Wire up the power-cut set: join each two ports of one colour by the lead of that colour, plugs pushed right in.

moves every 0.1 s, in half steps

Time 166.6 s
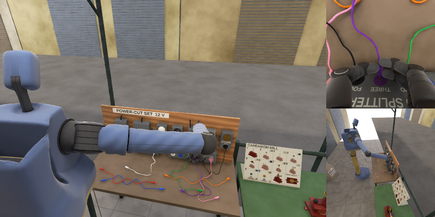C527 R567783569504599514404500527003t500485659i515505661m485515661e554653458

R501496508
R501496508
R499496509
R499496509
R500494511t500507496i500492496m500494497
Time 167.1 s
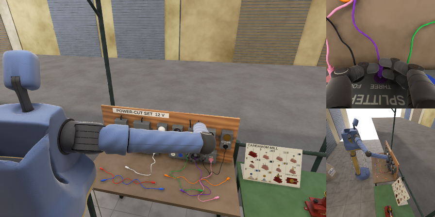C527 R568783572503599514404500527003t500485659i515505661m485515661e553654461

R497496497t500508495
Ri500491495m500493496
hold
hold
hold
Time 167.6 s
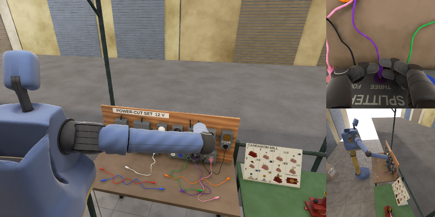C527 R568783571503599514404500527003t500485659i515505661m485515660e553654460

hold
R498494501t500509495m500492496
Rt500511494i500490494m500491496
R499496503t500513493i500488493m500490495
Rt500514491i500487492m500488494
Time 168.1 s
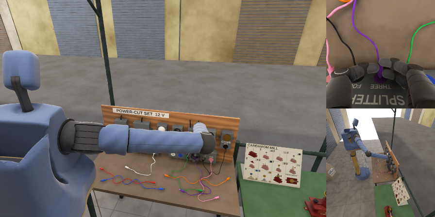C527 R568783572503599514404500527002t500485659i515505661m485515661e553654461

R500496504t500516490i500486491m500487493
R500498506
R500498506
R501496508m500486493
R503496512
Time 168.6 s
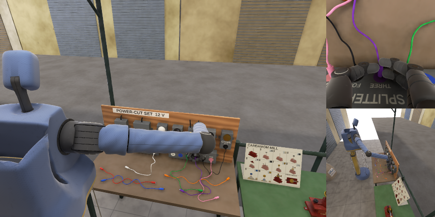C527 R568783572503599514404500527002t500485659i515505661m485515660e553654461

R503496514
R503498514
R504496516
R504496520
R497498499500500500500
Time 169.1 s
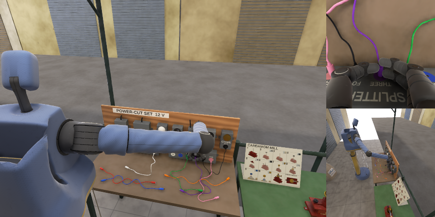C527 R568783573503599513404500527002t500485659i515505661m485515661e552655463

R499498498
hold
hold
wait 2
R501496502
R503496503
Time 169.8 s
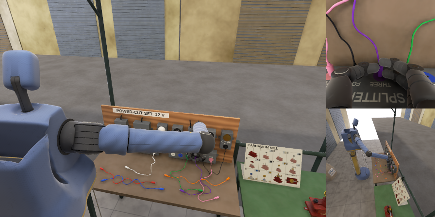C527 R568783573503599513404500526002t500485659i515505661m485515661e552655462

Rt500510493i500493494m500491495
Rt500500497i500506498m500499498
Rt500493499i500511499m500505499
Rt500492500i500512498m500506499
Rt500492501i500514500m500506500
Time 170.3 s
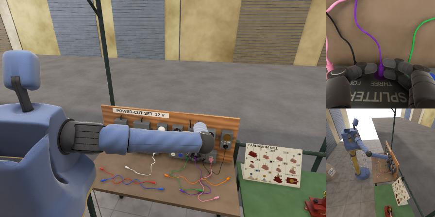C527 R569783574503599513404499527016t500479658i515516659m485519660e552655463

Rt500497501i500508501m500503501
Ri500503501
Rt500501500
hold
Rm500499500
hold
R497492497
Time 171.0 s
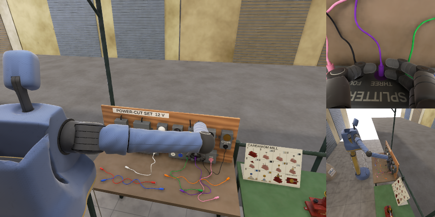C527 R569783574503599513404500527020t500478658i515521660m485521660e552655463

R492476490
R487458484500498500500
R469450482500494500500
R447448487500488500500
R420450489500478500500
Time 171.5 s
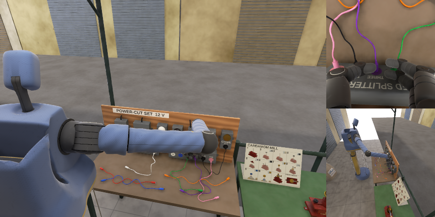C527 R563774571503599514403500522020t500478658i515521660m485520660e555650457

R399454491500472500500
R389460492498470501500
R385462492498470501500t500499500m500501500
R385468492498468501500
R385474492499468503500i500501500e497500514
